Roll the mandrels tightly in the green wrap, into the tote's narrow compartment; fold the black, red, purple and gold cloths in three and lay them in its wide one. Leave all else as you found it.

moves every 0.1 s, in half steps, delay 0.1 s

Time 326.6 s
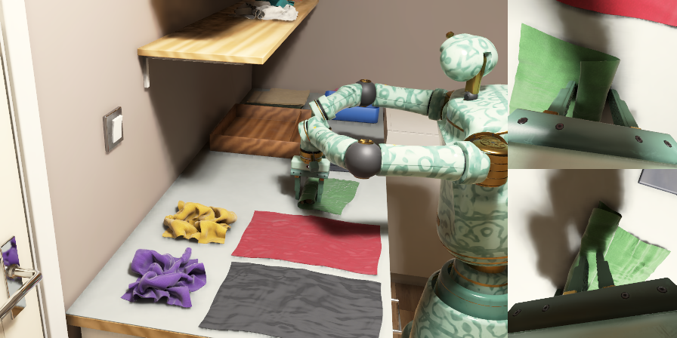C523 R558678656500600500594500535015e601623713 L549684626501600499403501524055e572623558

hold
hold
hold
R500500498
hold
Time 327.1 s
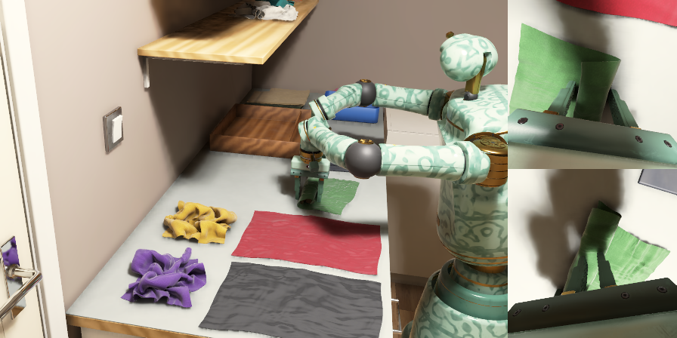C523 R558678656500600500594500535018e601623713 L549684626501600499403501524055e572623558

hold
R502500500
L500496500500500500507
L500494500
L502488500
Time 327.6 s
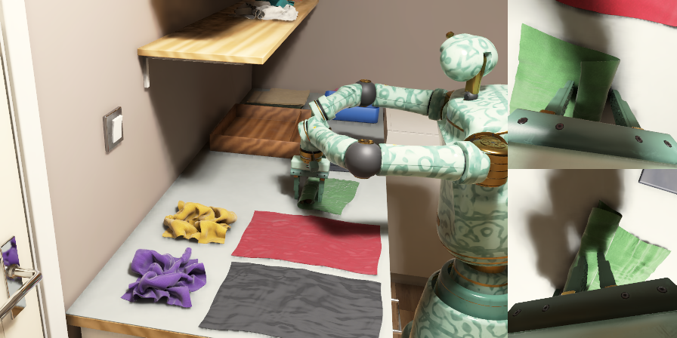C523 R558678655500600500594500535018e601624713 L549683626501600499403501524062e572623558

R500496500 L502478500
R500492500 L500472500
R502492500 L500470500
R502492500 L502468500
R502492500 L502468500
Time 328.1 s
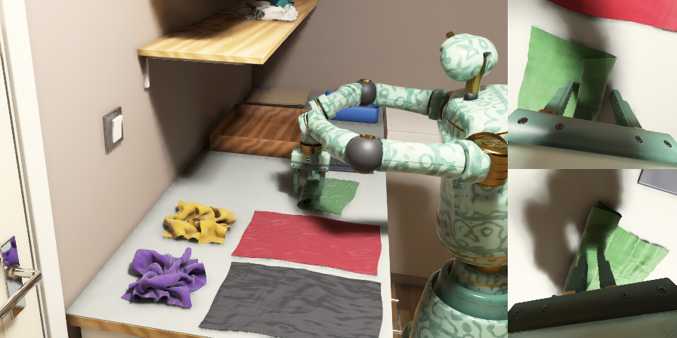C523 R558677656500600500594500535018e601623713 L549677626501600499403501524062e572620558

R500492500 L500474498500492500489
R498496502 L496488497500476500500
R496498501 L494498497500466502478
R495498503 L494500499500462502500
R495498503 L494500499500460500489
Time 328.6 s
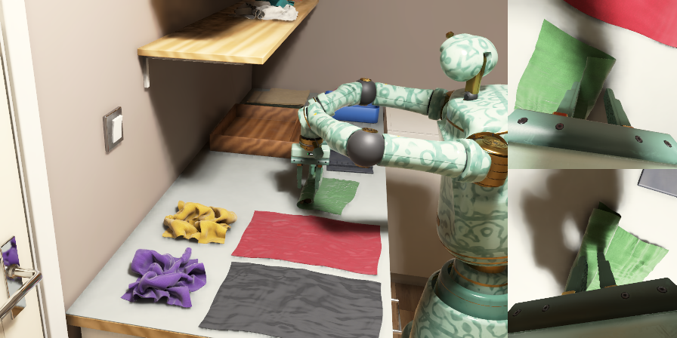C523 R557676656500600500594500535018e601622713 L548674626500600499400501509040e573615557

R495498503 L494500499502460500500
R495500503 L494500497502462502489
R495500503 L494500497500460502500
R496500501 L494502499500468500500
R498504502 L498508500500484500500
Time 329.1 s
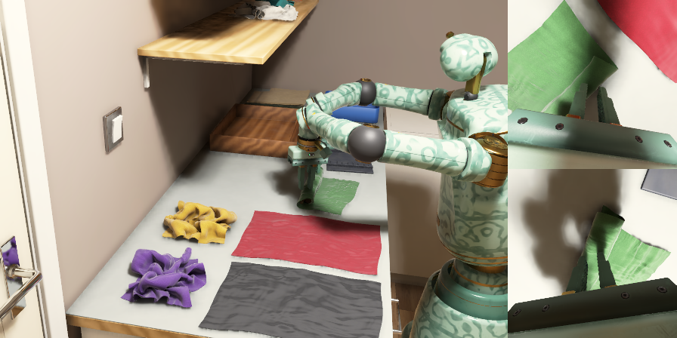C523 R556676657500600500594500535018e601623713 L546674625500600500405500469018e573613558

R500508500 L500510498
R500510500 L500512500
R500508500 L500510500
hold
hold
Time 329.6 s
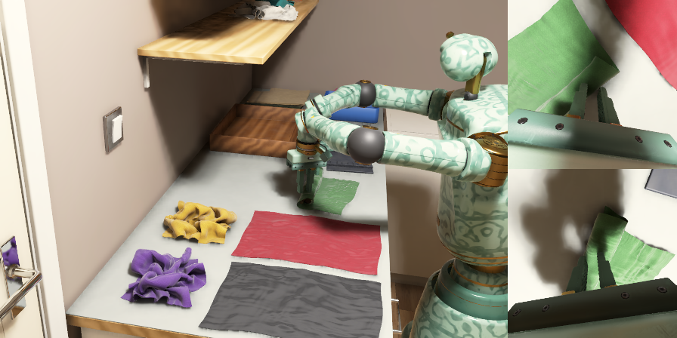C523 R555678657500600500594500535018e601624713 L545677625500600500406500466018e573614558

hold
hold
hold
R502502500 L500500500
L500502500
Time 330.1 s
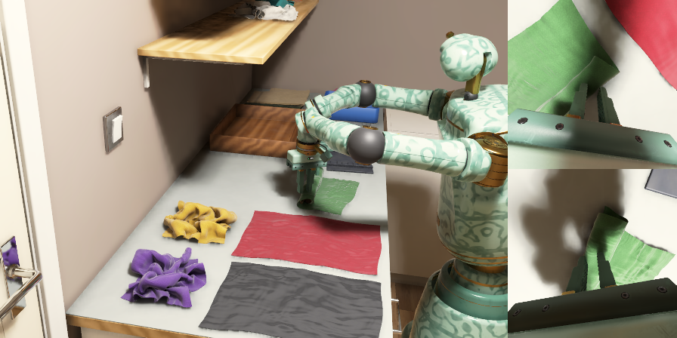C523 R555678657500600500594500535018e601624713 L545677625500600500406500466018e573614558

L502504500
L502504500
R500500500
hold
R500502498
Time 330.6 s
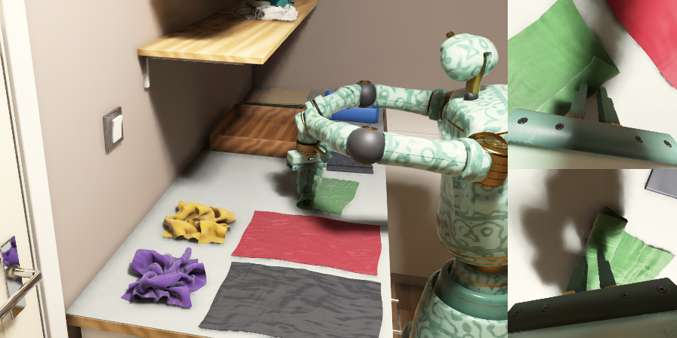C523 R555679657500600500594500535018e601624713 L545677625500600500406500466018e573615558

hold
hold
hold
hold
R502500498 L504502499
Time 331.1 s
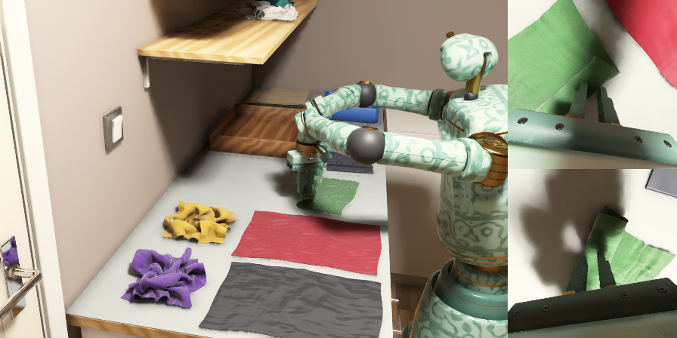C523 R555679657500600500594500535018e601624713 L545677625500600500406500466018e573615558

R506500499 L507502497
R508500499 L509502497
R509500497 L509500497
R509500497 L509500497
R509500497 L511500498
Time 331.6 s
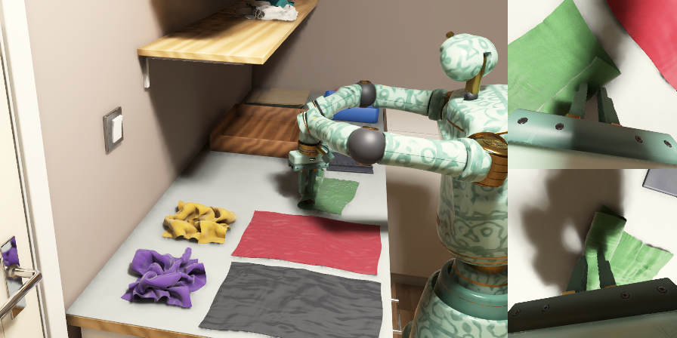C523 R557679657500600500594500535018e601624713 L547677625500600500406500466018e573614557

R509500497 L511502498
R509500497 L509502497
R508500499 L509500497
R508500499 L509500497500500500497
R509500497 L509500497500500500509
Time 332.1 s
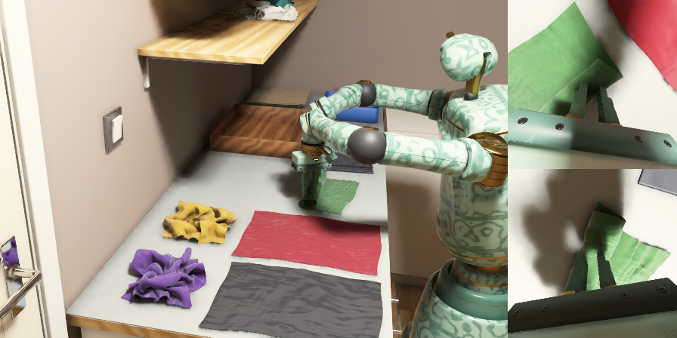C523 R559679656500600500594500535018e601624714 L549677624500600500406499466019e573614556

R509500497 L509500497
R511500498 L509500497
R511500498 L509500497
R509502497 L510502500
R509502497 L510502500
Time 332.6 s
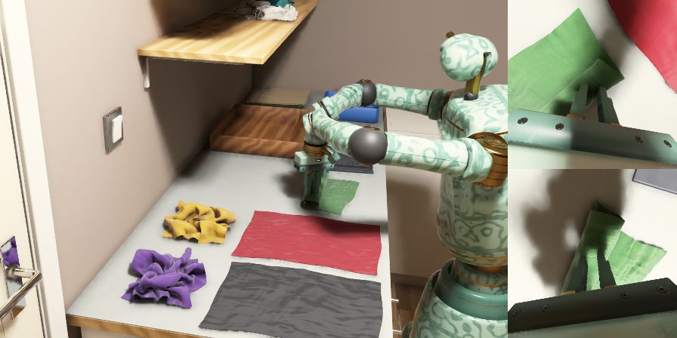C523 R561679656500600500594500535018e602624715 L551677624499600500406499466018e573613555

R511500498 L509500497
R509500497 L509500497
R506500499
hold
L502500500
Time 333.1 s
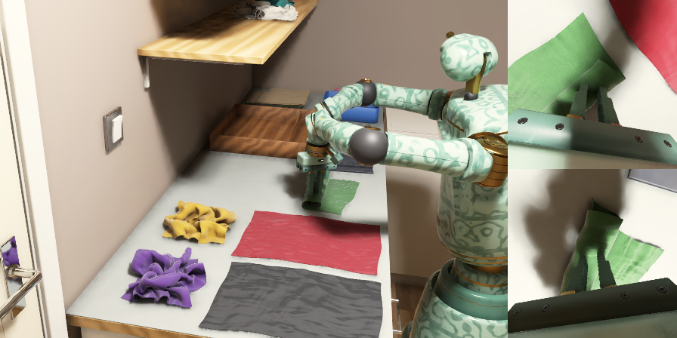C523 R563679655500600500594500535018e602624715 L552678623499600500406499466018e573613554

hold
hold
R504500499 L504500499
R509500497 L509500497
R511500498 L511500498
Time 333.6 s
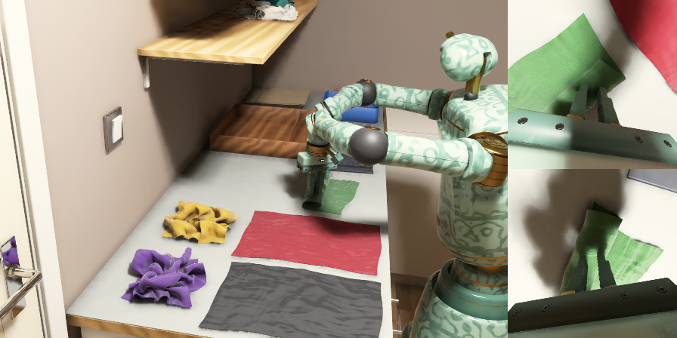C523 R563679655500600500594500535018e602624715 L553678623499600500406499466018e573613554

R511500498 L511500498
R511500498 L511500498
R511500498 L511500498
R511500498 L511500498
R511500498 L511500498
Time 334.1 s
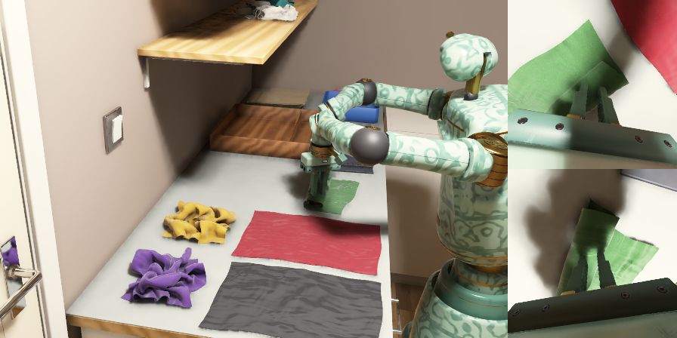C523 R566679654500600500594500535018e602623716 L555678623499600500406499466018e573613553

R511500498 L511500498
R511500496 L511500498
L507500497500500498500
hold
hold
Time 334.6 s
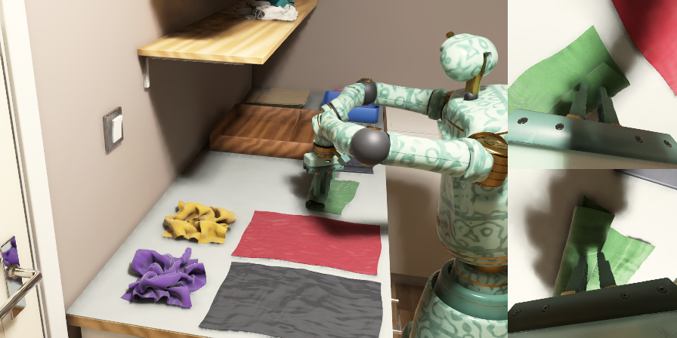C523 R568680654500600500594500535018e603623716 L557678622500600500406500466018e574612552

L502500500
R502498500
R502492500 L502494500
R500480500 L500486500
R494478501 L496484501
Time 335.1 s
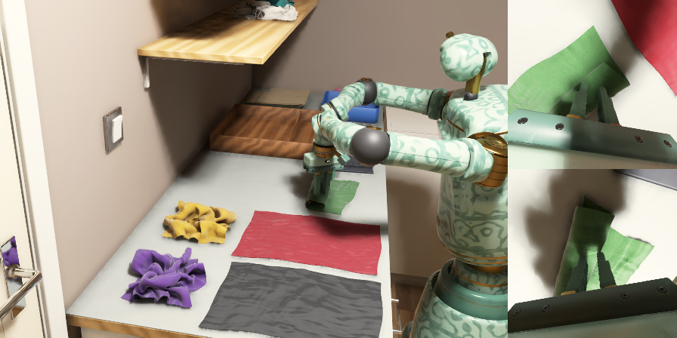C523 R568679654500600500594500535018e603623717 L557677622500600500406500466018e574612552

R481488505 L488490502
R474498508 L483498505
R472500510 L481500505
R479506507 L485504504
R489518502 L492512501
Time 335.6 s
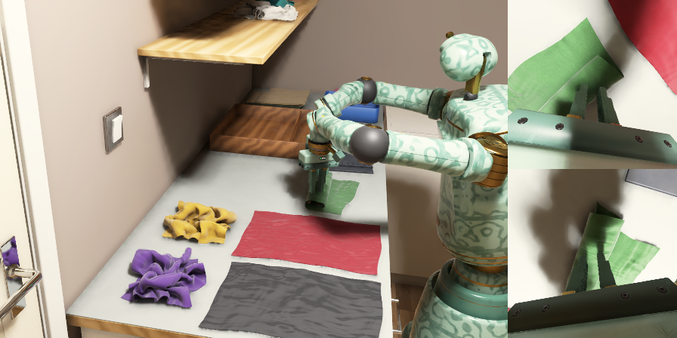C523 R562677656500600500594500535018e602622715 L554676623500600500406500466018e574612553

R496520499 L498514500
L500506500
hold
hold
R502500500 L502500500
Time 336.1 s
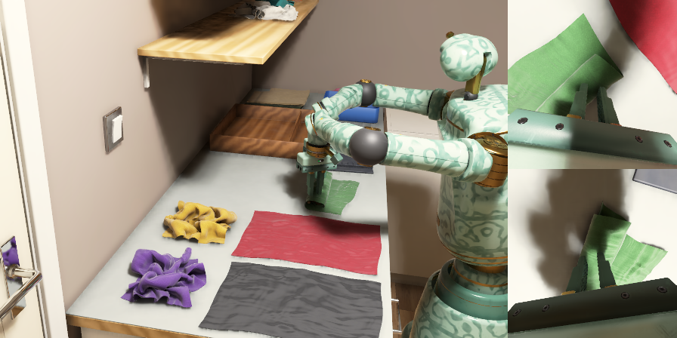C523 R561680656500600500594500535018e602624715 L553678623500600500406500466018e573613554

hold
hold
hold
R502502500 L500500500
L500502500
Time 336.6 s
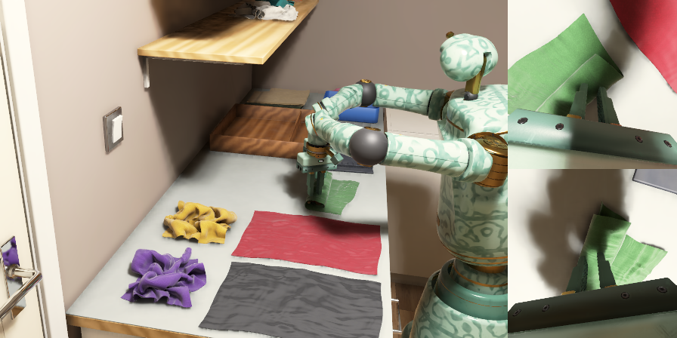C523 R561680656500600500594500535018e602624715 L553678623500600500406500466018e573613554

R502502500 L502504500
hold
R500502500 L502502500
R502502498 L504502499
R509500497 L509502497
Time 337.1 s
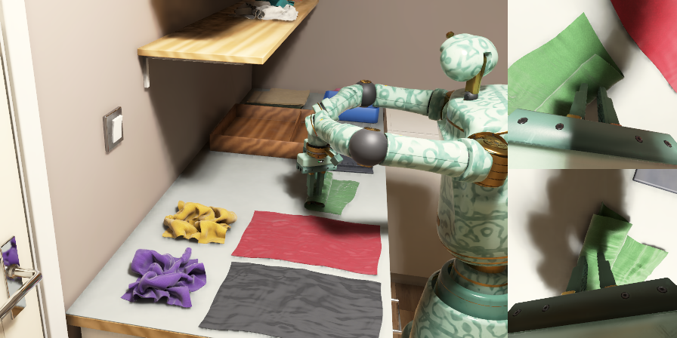C523 R561680656500600500594500535018e602624715 L553678623500600500406500466018e573614554

R513500496 L513500496
R515500496 L513498496
R515500496 L515500496
R515500496 L515500496
R515500496 L515500496
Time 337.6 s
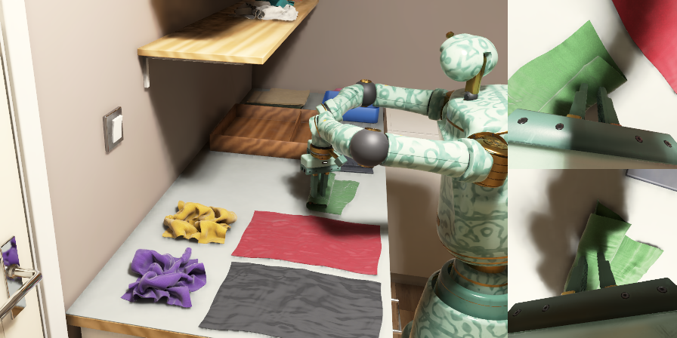C523 R564681655500600500594500535018e602624716 L556679623500600500406500466018e573614553

R515500496 L513500496
R515500496 L512500498
R515500496 L514502498
R515500496 L515502496
R515502496 L513500496
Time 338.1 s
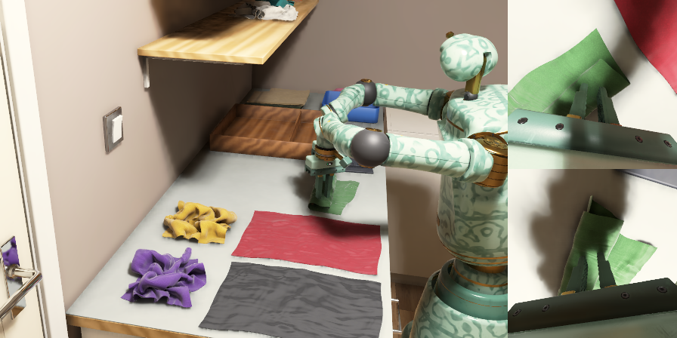C523 R568681654500600500594500535018e603624717 L559679622500600500406500466017e574613551

R515502496 L513500496
R515502496 L515502496
R515502496 L515502496
R515502494 L513502496
R515502496 L513502496
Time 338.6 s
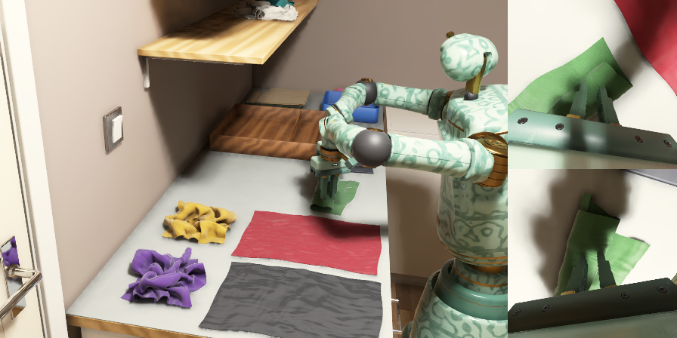C523 R571681653500600500594500535018e603623717 L563680621500600500406500466017e574613550

R515500496 L513502496
R515500496 L515502496
R515502496 L515500496
R513502496 L511500496
L507502497
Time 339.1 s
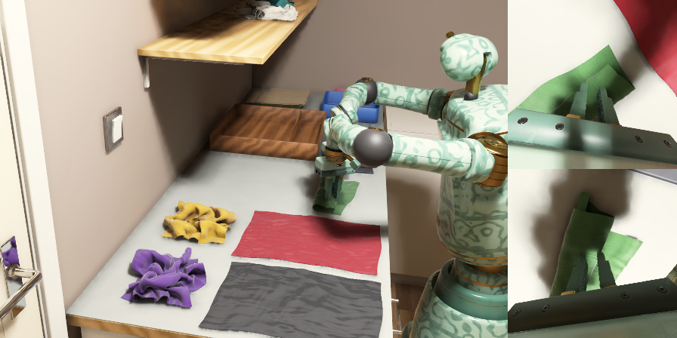C523 R575681652500600500594500535018e603623718 L566679620500600500406500466017e574612549

hold
hold
hold
R500492500 L500492500
R498484500500502500513 L498484500500502500513
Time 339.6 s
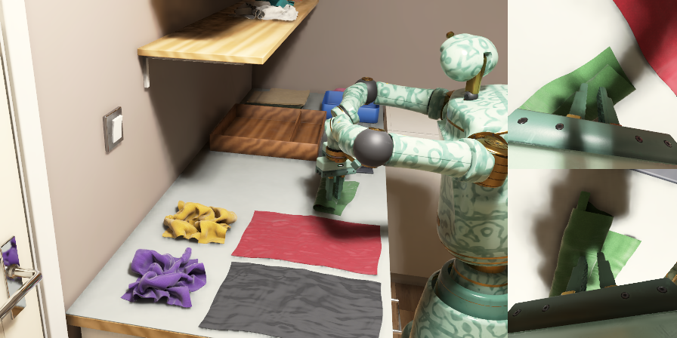C523 R576681652500600500594500535018e603623718 L566679620500600500406500466018e574612548

R494486501500514500500 L496486501500512500500
R493494503500524500517 L493494503500524500526
R491498505500530500500 L493500505500532500500
R491498505500532500513 L493500505500532500539
R491498503500532500500 L493498503500532500500
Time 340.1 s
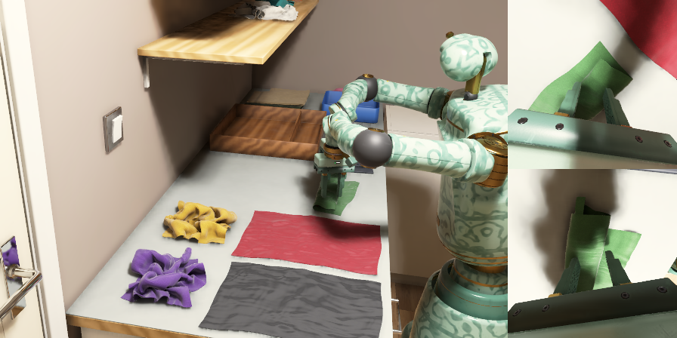C523 R574679653500600500599500517055e603620718 L565678620500600500401500484053e574612549

R491498503500532500513 L493498503500532500513
R489498504500532500500 L493500503500532500500
R491500505500532500512 L493500503500532500512
R491500505498532500500 L493498503500532500500
R491498503498528502500 L493500503500528500500
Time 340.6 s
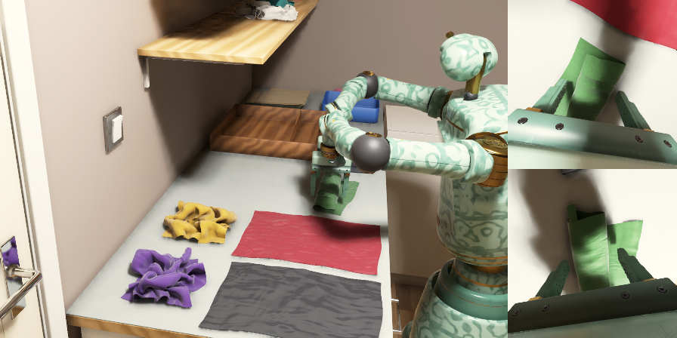C523 R571679654500600500599500490081e603617717 L563677621500600500401500510081e574616549

R495506503500518502500 L497508504500518502500
R500514502 L500514500
R502520500 L502518498
R502520498502500502500 L500520500502500502500
R500520498 L500520500
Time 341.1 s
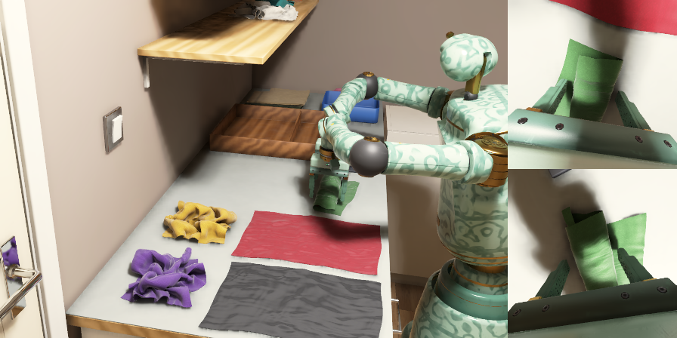C523 R570682654500600500597500476081e603618717 L562681622499600500403500524081e573619550

R502518500 L502516500
R502510500 L502510500
hold
hold
hold
R500500500500500502497 L500498500500500500497
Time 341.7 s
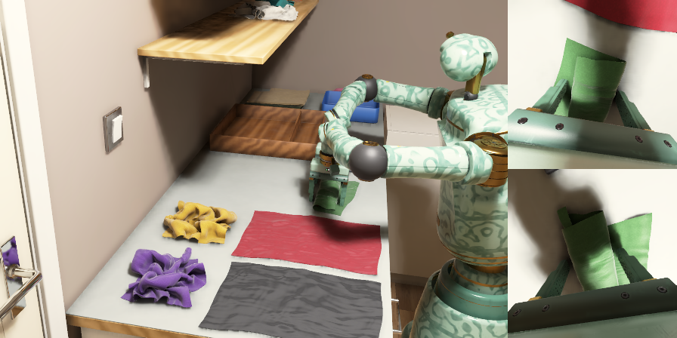C523 R570685654499600501597501476081e603620717 L562684622499600500403499524081e573621550

hold
R502498500500502500497 L502498500500502502497
R502498500500502500500 L502498498502502502497
R502498500500502502497 L500498498502502500497
L500500500500500500497
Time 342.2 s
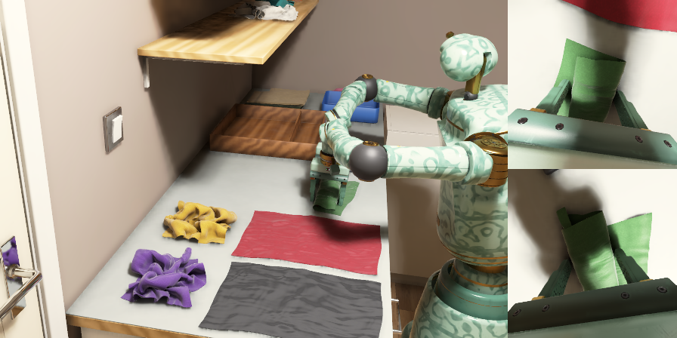C523 R570685654498600500597502475075e603620717 L562684622498600501403498525075e573621549

R502498500500502500497 L500500500500500502497
L500498500500502502497
R502498500502502500497 L502498500500502500497
L502498500500502500497
R502500500500500502497 L500498500500502500497
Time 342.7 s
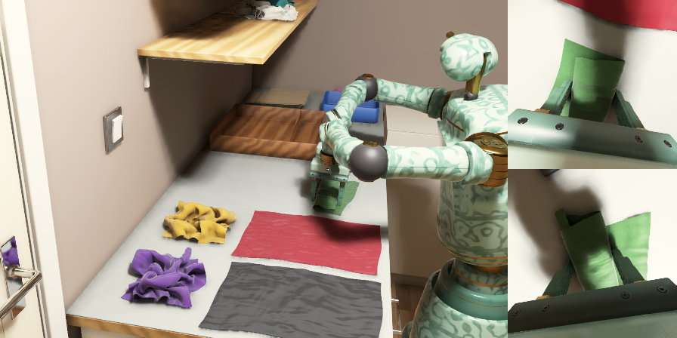C523 R570685654498600501596502473066e603620717 L562684622497600501404497526066e573621549

L500498500500502500497
R504498501498502498497 L500498500500502498497
R506498499499504496500 L500498500499502496497
R504500499499502496497 L500500500499502496497
R504500499499502496500 L500500500499502496497
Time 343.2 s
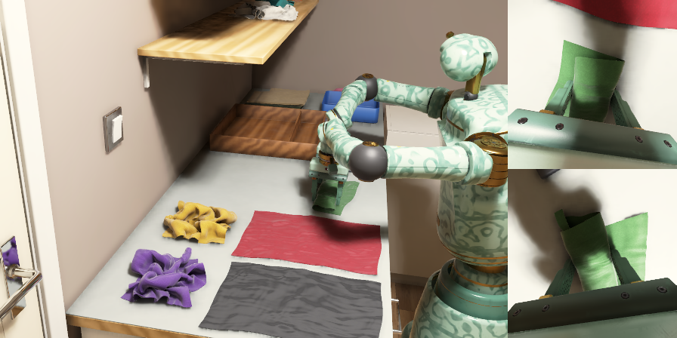C523 R571685654499600500596501472059e604620718 L561683622499600500404499528060e573621550

R504500499499502494497 L500498500499502496497
R504498501499502494500 L500498500499502496497
R504498501499502496497 L500498500499502494497
R504498499499504496500 L500500500499502496497
R504500499500504498497 L500500500500504500497
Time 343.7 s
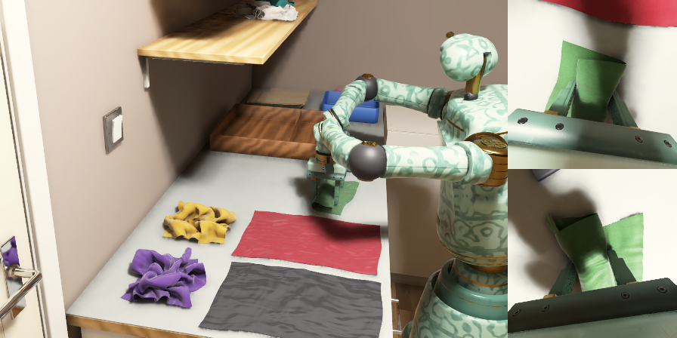C523 R572685654504600499595496470053e603620717 L561683622504600499405504530052e573622551

R504500499500502502500 L500500500500504502497
R506500499501502506497 L500500500501502504497
R506500501501504506500 L500500500501502506497
R504500501501504504497 L500500500501504506497
R502502498501502504500 L500500500501504504497
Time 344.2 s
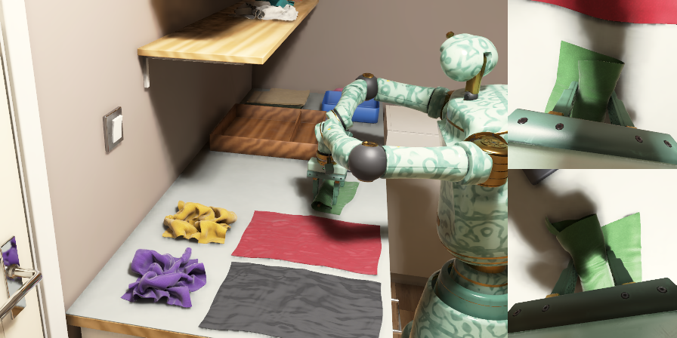C523 R573685654501600499594499467046e604619718 L561684622501600500406501533046e573622551

R502502498502502502497
L500502500502500502497
R502502500500500500497
R500502500500500500497 L500502500500500500497
hold
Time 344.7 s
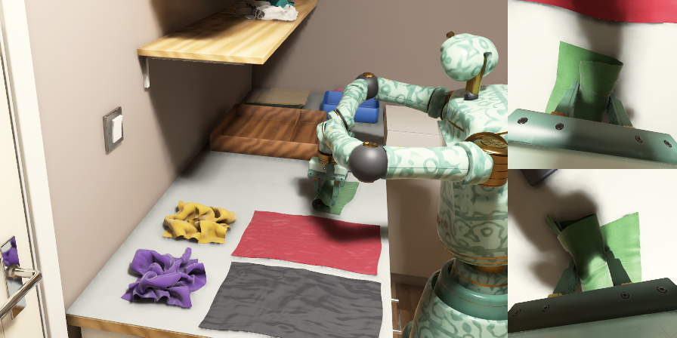C523 R573685654499600500594501467043e604619718 L561683622499600501406499534042e573622550

R500502500500500500497 L500504500500500500497
hold
R502502500500500500497
hold
R500504500500502500497
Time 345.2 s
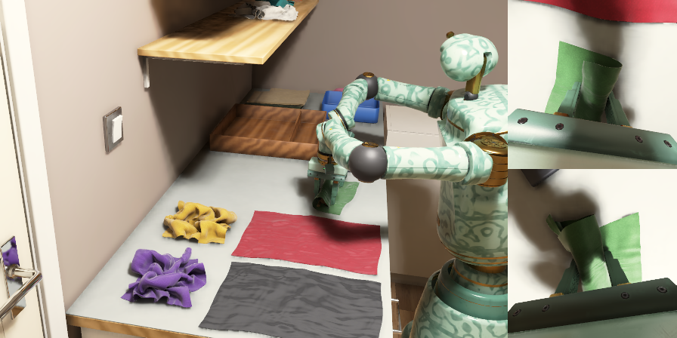C523 R573685654499600500594501467040e604618718 L561684622499600500406499534039e573622550

L502500500
L502500500500500500497
L502500500500500500496
R502502498498500500497
R502498498 L500498500500500500503
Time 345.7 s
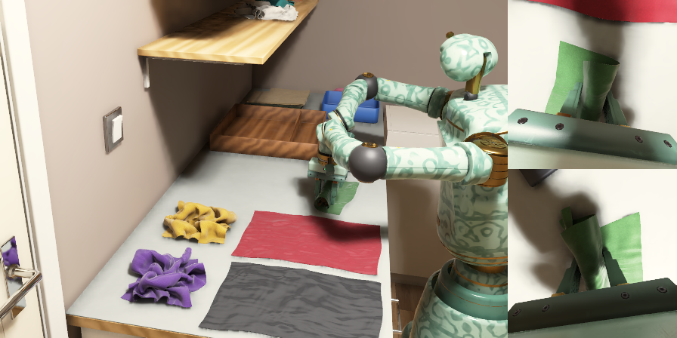C523 R573685654499600501594501466037e604619718 L561684622499600500406499534035e573622550

R502498500500500500497
hold
R500498500500500500497
hold
hold
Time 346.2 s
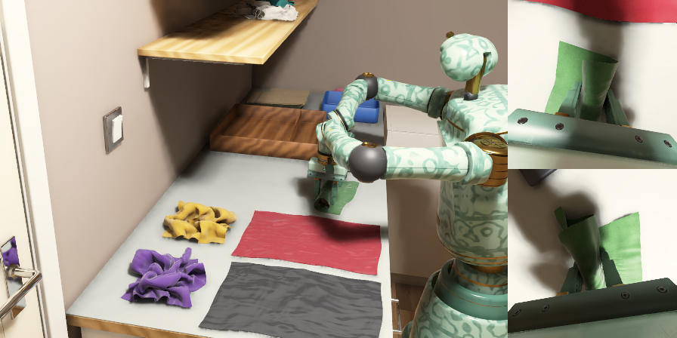C523 R573685654499600500594501466029e604619718 L561684622499600500406499534038e573622550

hold
hold
hold
R502500500500500500503
hold
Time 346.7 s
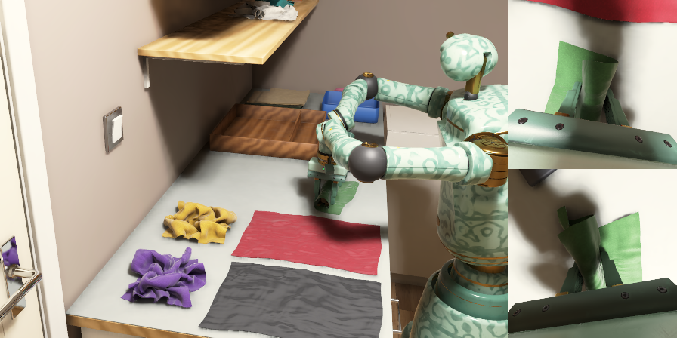C523 R573685654499600500594501466029e604619718 L561684622499600500406499534038e573622550

hold
R502498498500500500497
hold
hold
R500500500
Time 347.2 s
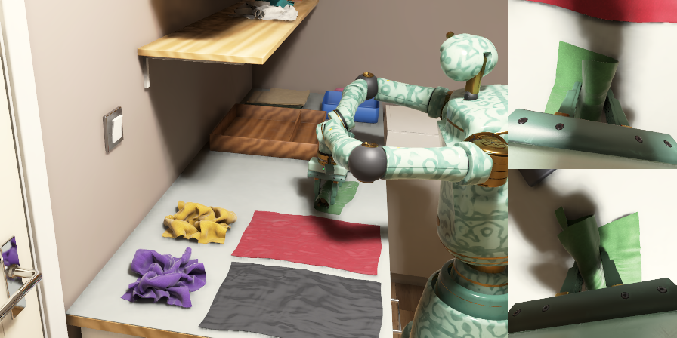C523 R573685654499600500594501466029e604619718 L561684622499600500406499534038e573622550

hold
R502500500500500500497
hold
R502500500500500500497
hold
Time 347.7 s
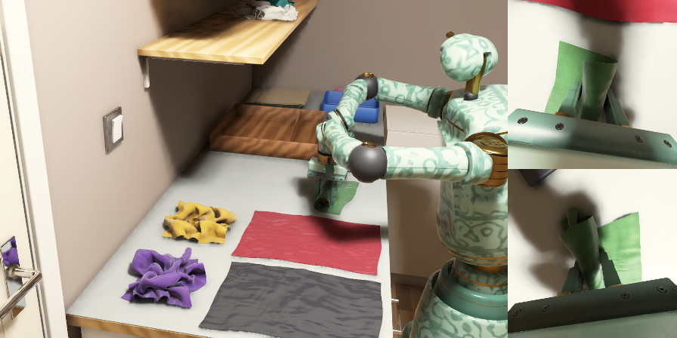C523 R573685654499600500594501466027e604619718 L561684622499600500406499534038e573622550

hold
hold
hold
hold
hold
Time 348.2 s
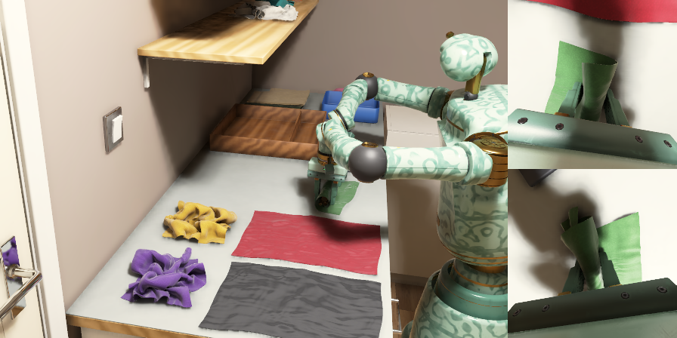C523 R573685654499600500594501466025e604619718 L561684622499600500406499534038e573622550

hold
R500500500500500500497
hold
hold
hold
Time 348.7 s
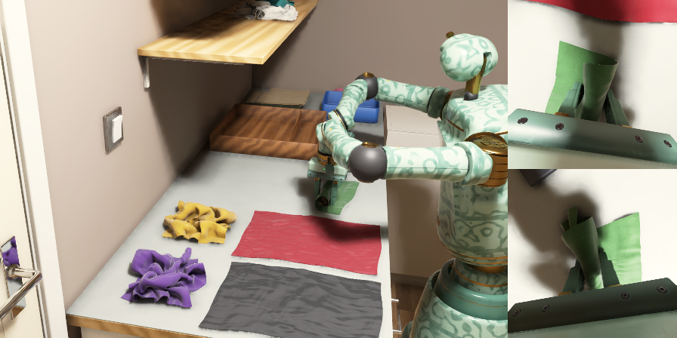C523 R573685654499600500594501466024e604619718 L561684622499600500406499534038e573622550

hold
hold
L500498500500500500504
hold
L502498500500500500506
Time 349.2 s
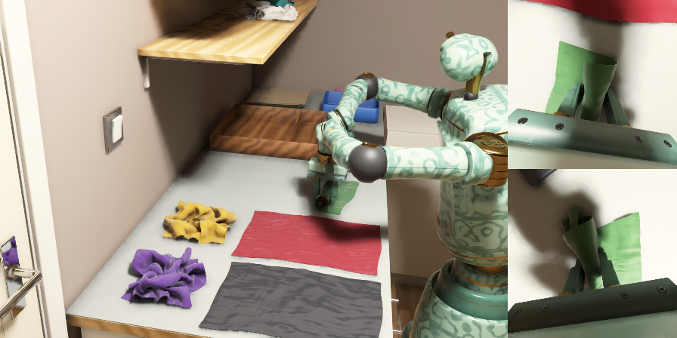C523 R573685654499600500594501466024e604619718 L561684622500600500406499534042e573622550

hold
L502500498500500500504
hold
L502498500500500500503
hold
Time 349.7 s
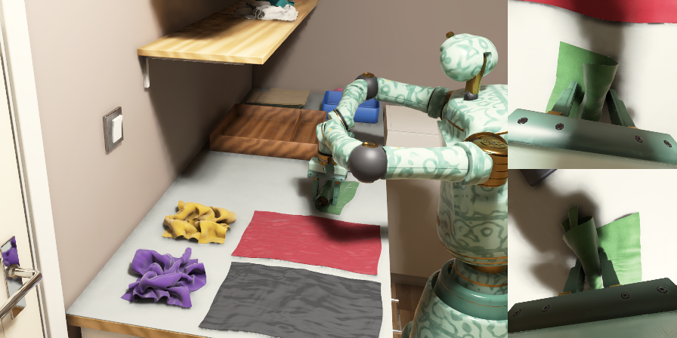C523 R573685654499600500594501466024e604619718 L561684622500600500406500534052e573622550

L502498500500500500504
hold
hold
hold
hold
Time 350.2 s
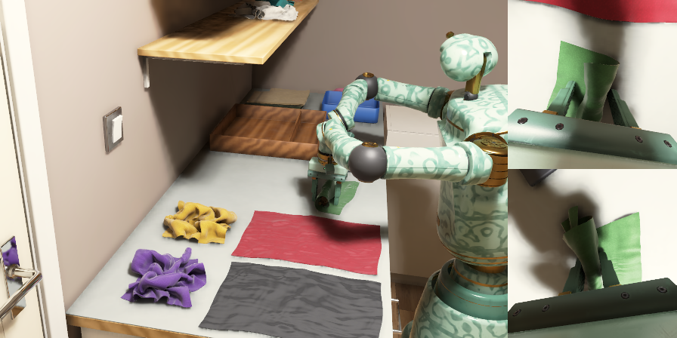C523 R573685654499600500594501466024e604619718 L561683622500600500406500534056e573622550

hold
hold
hold
hold
hold
